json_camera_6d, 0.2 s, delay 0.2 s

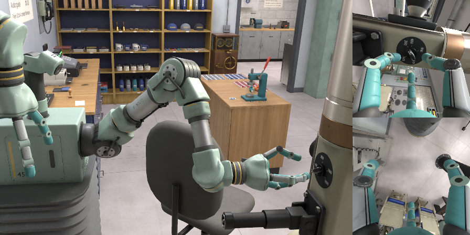R -321 75 694, -2 94 35, 99 -2 11, 142, tips 0 -82 147, 71 41 147, -71 41 147. L 323 143 901, 100 -1 9, -4 -94 33, 53, tips 0 35 147, 30 -17 146, -30 -17 146. Camera 1565, 2 -94 -35
{"right": {"position": [-0.321, 0.075, 0.694], "rotation": [-0.111, -0.348, 0.931, 0.994, -0.019, 0.111], "gripper": 0.142, "thumb": [0.000, -0.082, 0.147], "index": [0.071, 0.041, 0.147], "middle": [-0.071, 0.041, 0.147]}, "left": {"position": [0.323, 0.143, 0.901], "rotation": [-0.081, 0.332, 0.940, -0.044, -0.943, 0.329], "gripper": 0.053, "thumb": [0.000, 0.035, 0.147], "index": [0.030, -0.017, 0.146], "middle": [-0.030, -0.017, 0.146]}}

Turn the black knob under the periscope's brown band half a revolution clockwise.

{"right": {"position": [-0.322, 0.075, 0.694], "rotation": [-0.110, -0.347, 0.931, 0.994, -0.020, 0.110], "gripper": 0.142, "thumb": [0.000, -0.082, 0.147], "index": [0.071, 0.041, 0.147], "middle": [-0.071, 0.041, 0.147]}, "left": {"position": [0.335, 0.144, 0.902], "rotation": [-0.081, 0.331, 0.940, -0.045, -0.943, 0.329], "gripper": 0.054, "thumb": [0.000, 0.035, 0.147], "index": [0.030, -0.017, 0.146], "middle": [-0.030, -0.017, 0.146]}}
